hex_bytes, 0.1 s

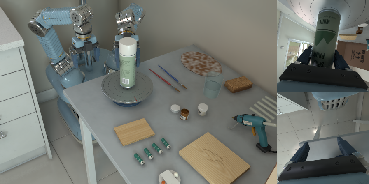R -211 720 1069, 0 100 0, 83 0 55, 94. L -21 633 932, 7 41 -91, 100 0 8, 68. Camera 1559, 2 64 77, 100 -3 0

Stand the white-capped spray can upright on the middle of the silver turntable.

80080080080080080000080080080080080080060A
